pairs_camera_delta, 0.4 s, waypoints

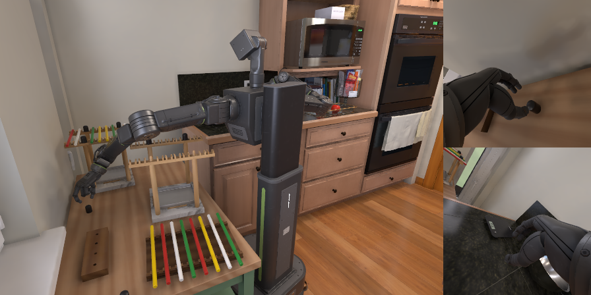R 243 -334 1646, -34 82 46, -86 -47 19, 38, tips 12 13 105, 20 64 106, 5 65 106, -8 34 56, -18 33 50. L -565 211 1037, -7 97 23, 57 -15 81, 37, tips 12 -15 104, 20 -64 106, 6 -64 105, -8 -34 56, -18 -32 50. Base. Camera 614, -2 -94 -35

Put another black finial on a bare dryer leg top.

R: position x=+0 y=+0 z=+0 grip=-1 thumb thumb_x=+0 thumb_y=+0 thumb_z=+0 index index_x=+0 index_y=+0 index_z=+0 middle middle_x=+0 middle_y=+0 middle_z=+0 ring ring_x=+0 ring_y=+0 ring_z=+0 little little_x=+0 little_y=+0 little_z=+0 | L: position x=+3 y=+44 z=+17 rotation rx=+0.0 ry=+0.1 rz=+0.0 grip=+1 thumb thumb_x=+0 thumb_y=+1 thumb_z=+0 index index_x=+0 index_y=+0 index_z=-1 ring ring_x=+0 ring_y=+0 ring_z=+0 little little_x=+0 little_y=+0 little_z=+0 | base forward=+0 left=+0 turn_left=+0.0
